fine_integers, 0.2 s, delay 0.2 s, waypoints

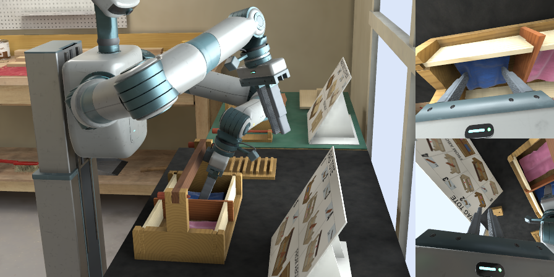R 562 -298 1143, 31 0 -95, -67 71 -22, 18. L 331 -99 859, -39 2 -92, -2 -100 -1, 99. Base. Camera 597 -1639 1559, -15 94 -31, 99 15 -3
56219,-29779,114342,-10927,26308,-1740,1788,33112,-9871,85852,-30649,275,6213,9898,0,0,0

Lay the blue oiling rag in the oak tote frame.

56217,-29732,114303,-10981,26286,-1729,1788,33636,-9921,87091,-30744,307,6112,9927,-32,12,-3
